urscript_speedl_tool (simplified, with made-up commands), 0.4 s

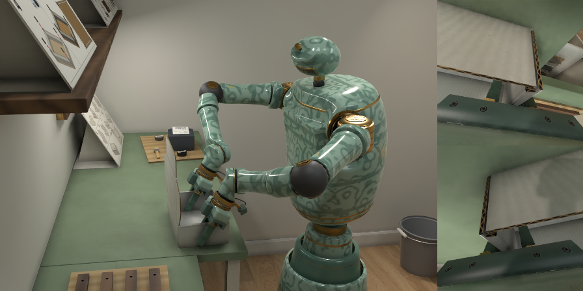R -95 741 1469, -48 87 -12, 23 -1 -97, 30. L -42 740 1248, -49 86 -12, 25 1 -97, 30. Base. Camera 766, 1 33 94, 100 -2 0

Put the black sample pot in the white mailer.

right: speedl(in_tool([-0.026, -0.004, -0.056, 0.00, 0.11, 0.00]), a=5)
right: rq_move(184)
left: speedl(in_tool([-0.026, -0.001, -0.056, 0.03, 0.12, 0.05]), a=5)
left: rq_move(186)
set_base([0.000, 0.000, 0.000])
